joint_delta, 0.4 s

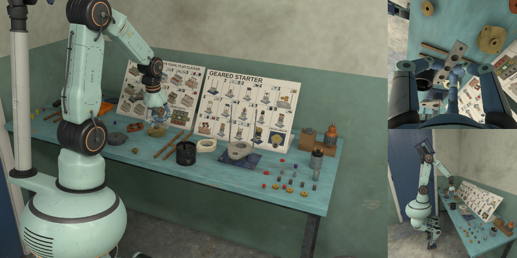R joints 8 -3 129 1 36 -5, 345 -50 118, 13 -3 -99, 99 -6 13, 12, tips 0 -25 134, 5 6 133, -7 6 133. Torso joints 181. Base. Camera -867 -783 783, 81 38 -44, 43 -90 1

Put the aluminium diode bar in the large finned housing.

R311541444431537719488t500509496i493493494m506494494
